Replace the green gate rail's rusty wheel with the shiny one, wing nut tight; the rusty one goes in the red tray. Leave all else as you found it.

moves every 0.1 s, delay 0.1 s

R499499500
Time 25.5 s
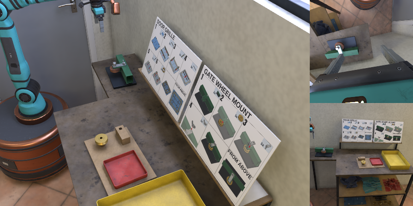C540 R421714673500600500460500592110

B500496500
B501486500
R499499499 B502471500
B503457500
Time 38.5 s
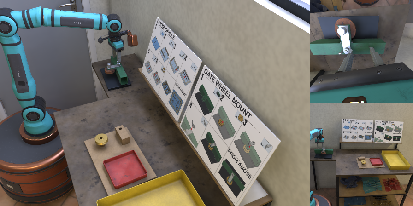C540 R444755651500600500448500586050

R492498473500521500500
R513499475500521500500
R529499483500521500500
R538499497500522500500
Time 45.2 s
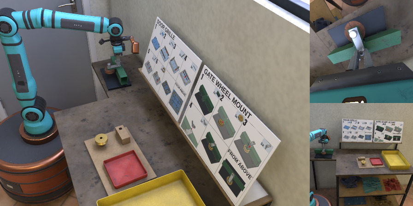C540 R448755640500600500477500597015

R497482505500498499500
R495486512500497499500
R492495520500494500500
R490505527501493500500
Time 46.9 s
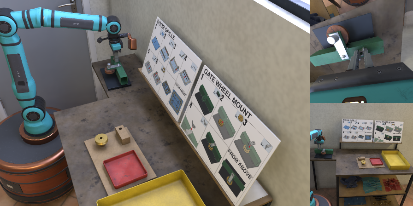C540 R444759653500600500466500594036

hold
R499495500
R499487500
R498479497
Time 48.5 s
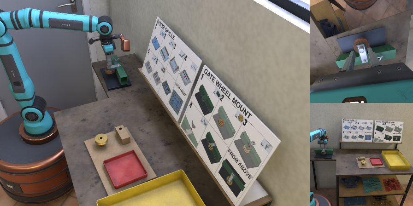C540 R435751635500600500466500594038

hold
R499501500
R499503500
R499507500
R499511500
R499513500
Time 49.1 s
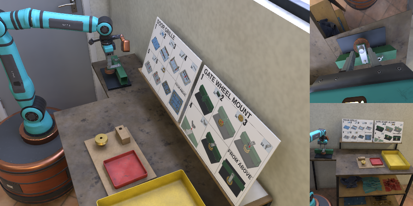C540 R436752635500600500466500594038

R499514500
R499511500
R499507500
hold
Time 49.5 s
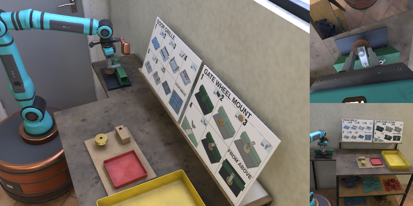C540 R435757635500600500466500594038

hold
R499500500500500500462
hold
hold
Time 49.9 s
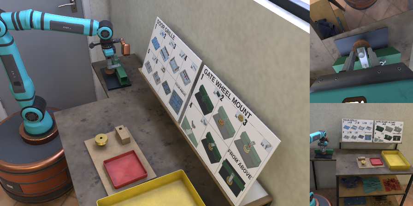C540 R435758635500600500466500594037

hold
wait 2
R499489500
R499477500
R499462500
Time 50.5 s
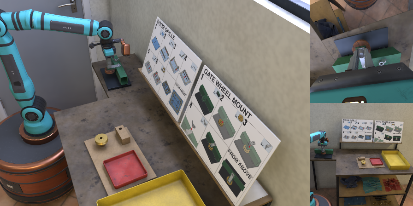C540 R436757635500600500466500594017

R499453499
R500455498
R503463495
R508479490
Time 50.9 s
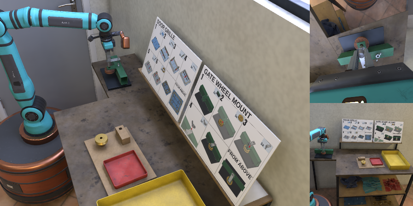C540 R436743635500600500466500594017

R514493483
R523506473
R529514465
R529515465
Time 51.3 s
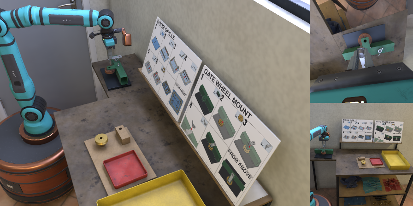C540 R441741629500600500466500594017

R524513470
R514507481
hold
hold
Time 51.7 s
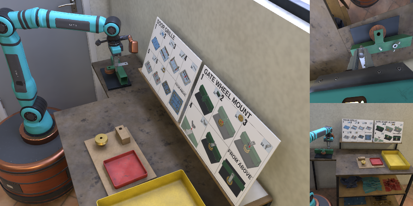C540 R449746620500600500466500594017

hold
hold
R500500501
R500502501
R500508501
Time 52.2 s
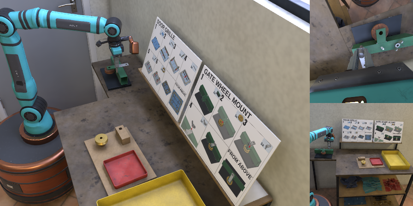C540 R449746620500600500466500594017

R499513500
R498519500
R498521500
R499522500
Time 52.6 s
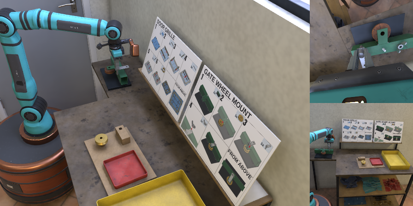C540 R449751620500600500466500594017

R499520500
R499514500
R499509501
hold
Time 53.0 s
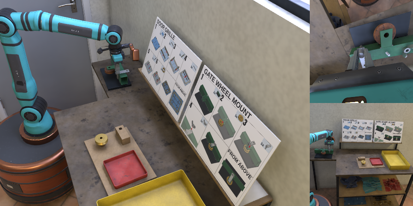C540 R449757620500600500466500594017

hold
hold
R499500500500499500521
hold
hold
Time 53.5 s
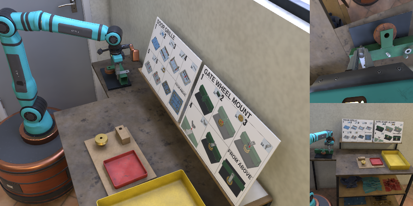C540 R449758620500600500466500594029

hold
R499494500
R499486500
R497479502
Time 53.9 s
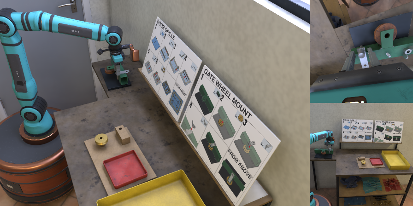C540 R449757620500600500465500594038

R493477506
R488481513
R482488520
R476496527
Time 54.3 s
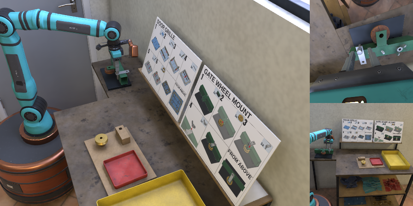C540 R447751622500600500465500594038

R471505532
R471512532501500500540
R476517528501500500540
R483515519501501500534
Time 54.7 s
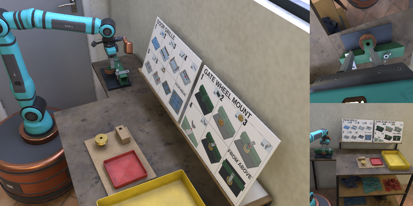C540 R439753631500600500465500594057

R490510510
hold
hold
hold
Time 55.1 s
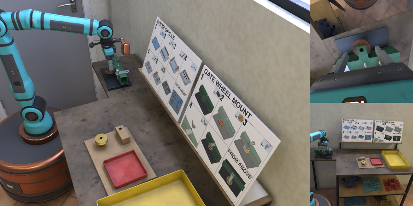C540 R436757635500600500466500594080

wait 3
R499503501
R499508501
R499513501
R500517500
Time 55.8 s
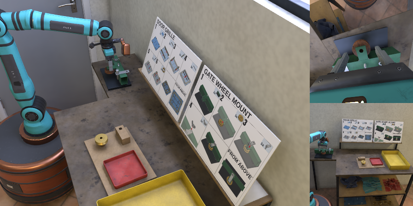C540 R436758635500600500466500594080

R500519500
R499519500
R499515500
R499509500
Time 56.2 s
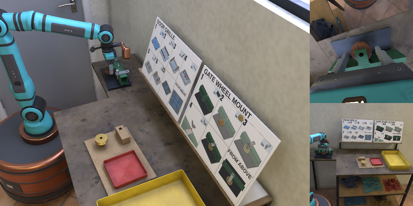C540 R436765635500600500466500594080

hold
hold
hold
R499499500500500500460
R499499500500500500460
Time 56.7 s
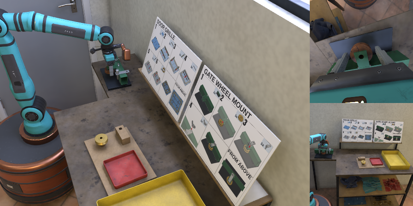C540 R436766635500600500466500594079

R499499500500500500460
R499499500500500499490
R499499500500500499490
R499499500500500500490
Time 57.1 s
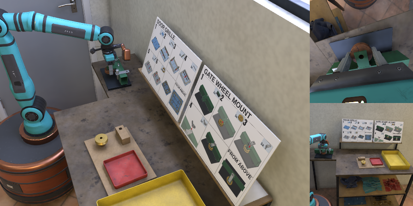C540 R436766635500600500466500594060

hold
hold
hold
hold
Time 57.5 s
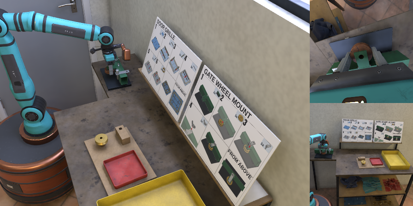C540 R436766635500600500466500594060

hold
R496499499
R492498497
R484498494
R474498491
R463498487
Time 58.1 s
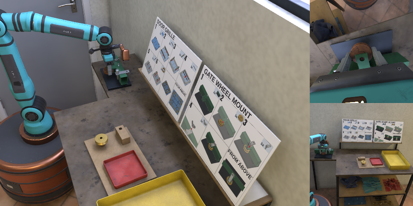C540 R432766634500600500466500594060

R455498484
R455498479
R461497474
R477497466
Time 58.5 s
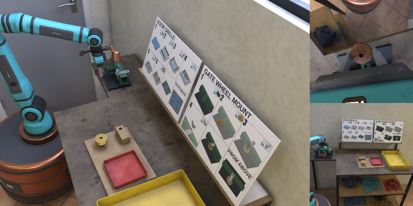C540 R420766629500600500466500594060

R492496459
R507496450
R516495442
R521495436
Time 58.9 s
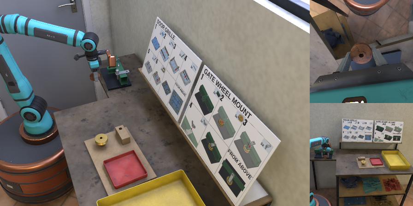C540 R418765613500600501466499594060

R523494432
R524494431
R524494430
R524494430
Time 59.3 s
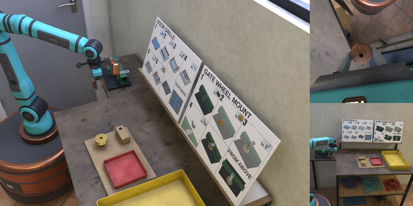C540 R426764592500600501466499594060

R524494430
R524494430
R524494431
R524495431
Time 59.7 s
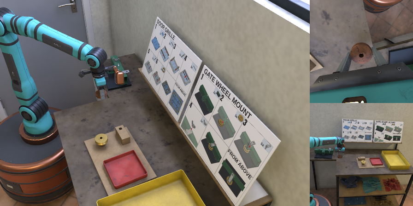C540 R434763570500600501466499594060

R524495431
R524495430
R524495430
R524495431
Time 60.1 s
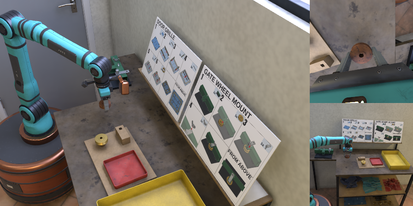C540 R441762550500600501466499594060

R524495431
R524494431
R524494431
R524494431
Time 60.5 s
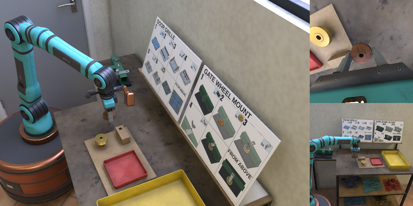C540 R450761526500600501466499594060

R524495431
R524495431
R524495431
R524495432
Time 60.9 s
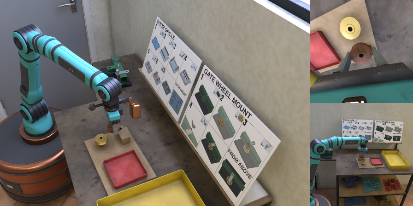C540 R457760506500600501466499594060

R523495432
R523497433
R521501435
R519510439
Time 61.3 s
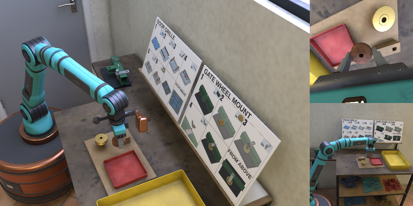C540 R465759484500600501466499594060

R516520444
R512526456
R508526468
R503517482
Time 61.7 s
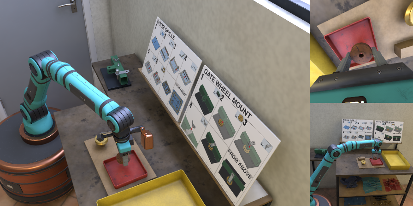C540 R471767466500600501466499594060

hold
hold
hold
hold
R500501499
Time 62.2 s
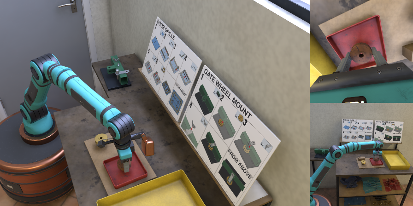C540 R471769464500600500466500594060

R500505498
R500509498
R499512499
R499512500
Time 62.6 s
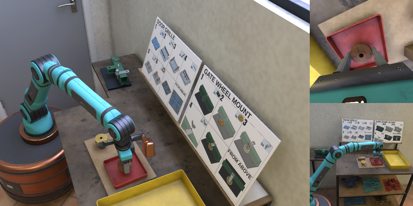C540 R472772463500600500466500594060

R499511501
R499508501
R499505501
hold
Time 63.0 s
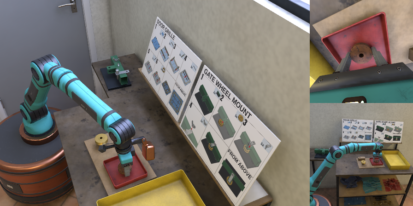C540 R472776463500600500466500594060

R499499500
hold
hold
R499499501500500499518
hold
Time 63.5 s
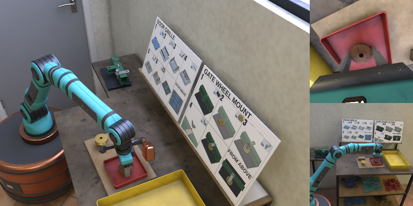C540 R472777463500600500466500594063

hold
hold
R499493500
R498483500
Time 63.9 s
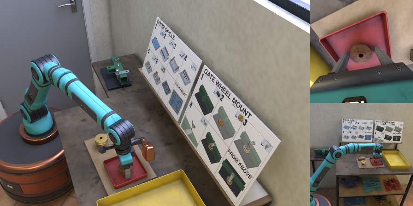C540 R472777463500600500466500594078

R496470503
R492461509
R485461517
R478467527
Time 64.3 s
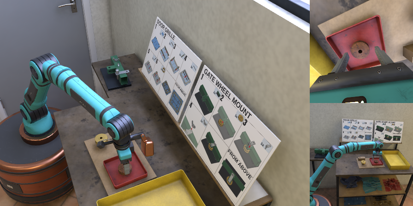C540 R470767465500600500466500594078

R470476537
R463483546
R458487552
R455489554
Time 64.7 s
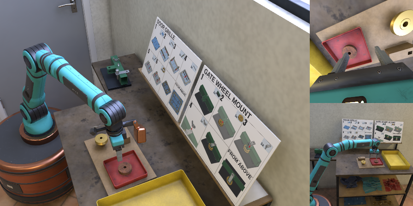C540 R461761476501600500466500594078

R456493553500500500503
R459498550
R465505543
R472511535
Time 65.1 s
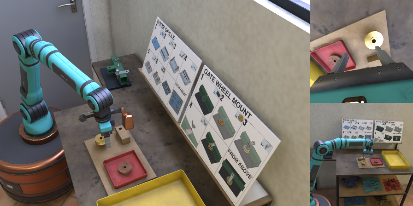C540 R448760493501600500466501594081

R480512524
R489508514
hold
R498500502
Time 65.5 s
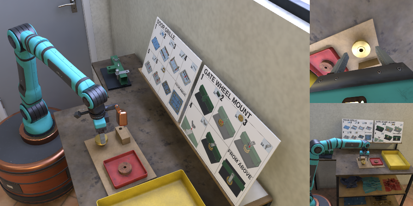C540 R442763500501600500466500594081

hold
hold
R498501499
R499504498
R499508498
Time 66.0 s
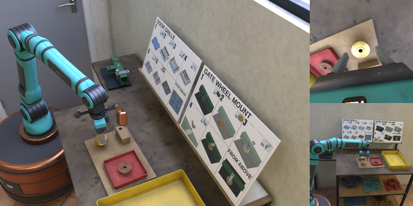C540 R442764500500600500466500594081

R499512499
R498514500
R498514501
R499511500
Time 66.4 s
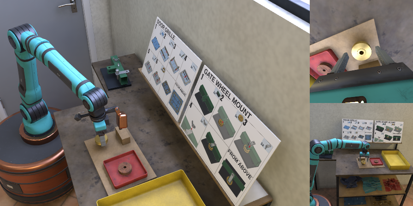C540 R442768500500600500466500594081

R499507500
hold
hold
R499499501
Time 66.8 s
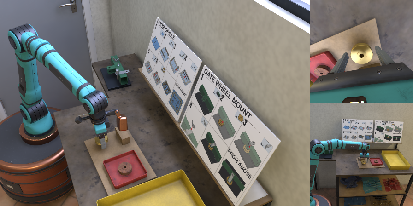C540 R442771499500600500466500594081

R499499501500500500460
R499499501500500500460
R499498501500500500460
R499498500500500500490
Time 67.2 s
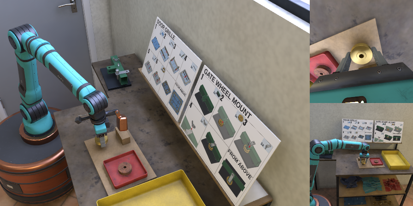C540 R442771500500600500466500594059

R499498500500500500490
R499498500500500500490
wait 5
R499498501
hold
hold
R498487501
R498476503
R497463508
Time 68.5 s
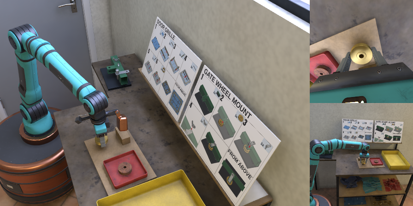C540 R442771500500600500466500594059

R497458517
R495465529
R494477541
R491488553
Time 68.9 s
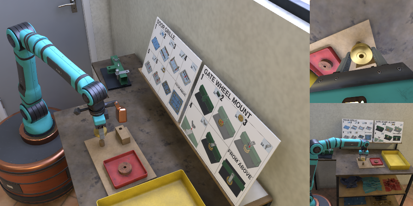C540 R441759504500600500466500594059

R490496563
R489498569
R489499572
R489500572
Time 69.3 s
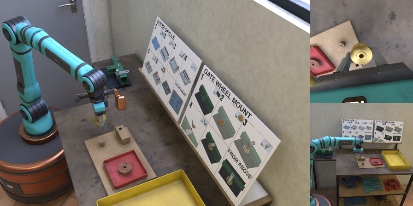C540 R438757525500600500466500594059

R489500573
R489500573
R489500573
R489500573
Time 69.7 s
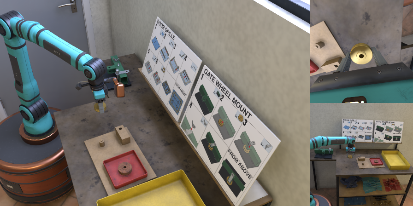C540 R435758548500600500466500594059

R489500573
R489500573
R489500573
R489500573
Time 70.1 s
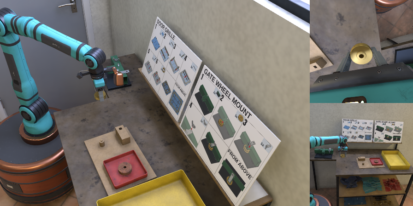C540 R432759569500600499466501594059

R489500574
R489500574
R489500574
R489500573
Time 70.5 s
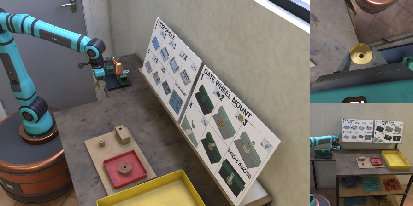C540 R428760592500600499466501594059

R489500572
R490504569
R491508564
R492513553
